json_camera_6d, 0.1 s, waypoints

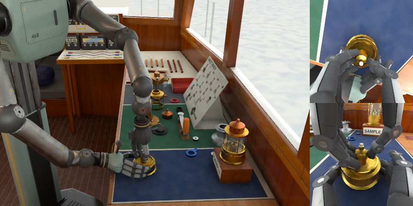R -54 253 1231, 94 14 30, 23 35 -91, 88, tips 0 -54 145, 23 74 147, 0 51 146, -23 49 146. L -51 221 1214, 0 89 45, 39 41 -82, 23, tips 0 20 145, 23 -14 145, 0 -20 147, -23 -14 145. Base. Camera 810, 0 -89 -45
{"right": {"position": [-0.054, 0.253, 1.231], "rotation": [0.234, -0.926, -0.295, 0.235, 0.348, -0.908], "gripper": 0.088, "thumb": [0.000, -0.054, 0.145], "index": [0.023, 0.074, 0.147], "middle": [0.000, 0.051, 0.146], "ring": [-0.023, 0.049, 0.146]}, "left": {"position": [-0.051, 0.221, 1.214], "rotation": [0.923, -0.171, 0.345, 0.385, 0.414, -0.825], "gripper": 0.023, "thumb": [0.000, 0.020, 0.145], "index": [0.023, -0.014, 0.145], "middle": [0.000, -0.020, 0.147], "ring": [-0.023, -0.014, 0.145]}, "base": [0.000, 0.000, 0.000]}

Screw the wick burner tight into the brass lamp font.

{"right": {"position": [-0.054, 0.255, 1.229], "rotation": [0.238, -0.927, -0.291, 0.234, 0.345, -0.909], "gripper": 0.074, "thumb": [0.000, -0.033, 0.144], "index": [0.023, 0.073, 0.147], "middle": [0.000, 0.039, 0.147], "ring": [-0.023, 0.032, 0.145]}, "left": {"position": [-0.050, 0.222, 1.219], "rotation": [0.977, -0.097, 0.190, 0.213, 0.438, -0.873], "gripper": 0.008, "thumb": [0.000, 0.010, 0.142], "index": [0.023, -0.013, 0.144], "middle": [0.000, -0.011, 0.144], "ring": [-0.023, -0.013, 0.145]}, "base": [0.000, 0.000, 0.000]}
